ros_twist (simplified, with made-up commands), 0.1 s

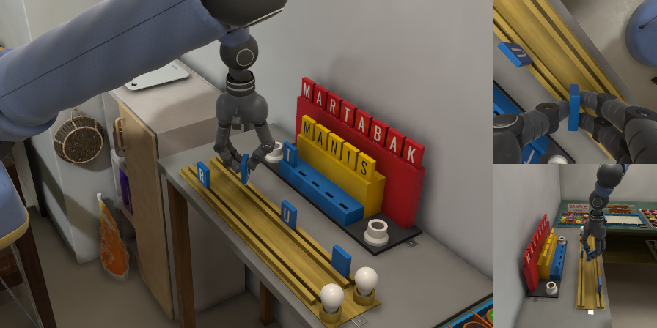R 565 -406 131, 4 -1 -100, -53 85 -3, 7, tips 0 -17 176, 15 13 178, -15 13 178. Camera -241 -1166 841, 61 57 -54, 68 -73 0

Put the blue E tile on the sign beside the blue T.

twist: {linear: {x: 0.103, y: -0.019, z: 0.040}, angular: {x: 0.15, y: -0.18, z: -1.80}}
gripper: {position: 0.000}
thumb: {thumb_x: 0.000, thumb_y: 0.000, thumb_z: 0.000}
index: {index_x: 0.000, index_y: 0.000, index_z: 0.000}
middle: {middle_x: 0.000, middle_y: 0.000, middle_z: 0.000}
